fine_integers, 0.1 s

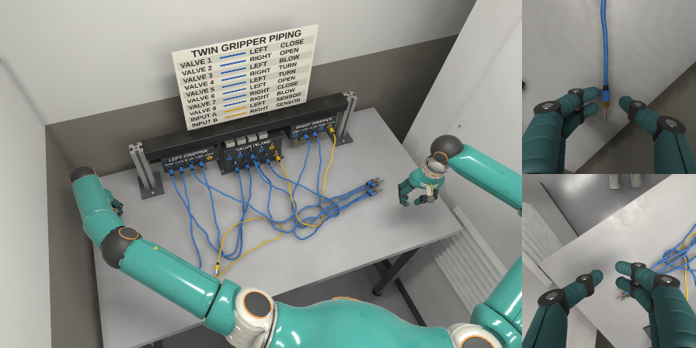R 499 -182 204, -1 0 -100, 1 100 0, 15, tips 0 -16 146, 12 16 146, -12 16 147. L 374 752 42, -1 1 -100, -90 44 2, 25, tips 0 22 146, 12 -21 147, -12 -21 147. Base. Camera -127 199 1128, 57 7 -82, 14 -99 2
49924,-18206,20353,-145,-31306,7,1511,0,-1625,14575,1152,1603,14624,-1152,1589,14663,37402,75188,4213,16650,-26560,-246,2543,0,2175,14586,1151,-2061,14671,-1152,-2096,14684,0,0,0

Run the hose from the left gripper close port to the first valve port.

49909,-18207,20303,-144,-31299,11,1527,0,-1669,14565,1151,1680,14702,-1151,1647,14707,37366,75237,4098,16688,-26578,-306,2544,0,2189,14582,1151,-2081,14667,-1151,-2117,14680,22,11,-4
